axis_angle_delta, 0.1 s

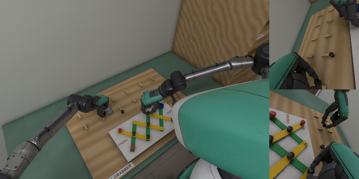R 436 -114 854, 0 0 -100, 58 81 0, 6, tips 15 31 124, 16 60 126, 7 45 63, -11 42 56, -22 41 51. L 548 62 862, 1 0 -100, -56 83 0, 4, tips 15 -32 124, 16 -58 126, 7 -44 66, -9 -41 59, -21 -41 53. Base. Camera 109 220 1502, 54 -41 -73, -59 -81 2

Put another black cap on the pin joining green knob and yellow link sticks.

right position: 0.0 -0.1 0.5; gripper: 1.5; thumb: 0.0 -0.7 0.0; index: -0.1 0.8 0.0; middle: 0.0 0.0 0.2; ring: 0.1 -0.2 0.2; little: 0.0 -0.1 0.2
left position: -3.6 -3.1 1.4; rotation: 0.25 0.94 -0.23 0.3; gripper: 0.0; thumb: 0.1 -0.7 -0.2; index: 0.1 0.8 -0.2; middle: 0.0 0.0 0.0; ring: -0.1 -0.1 0.0; little: 0.0 0.1 0.0
base: 0.0 0.0 0.0
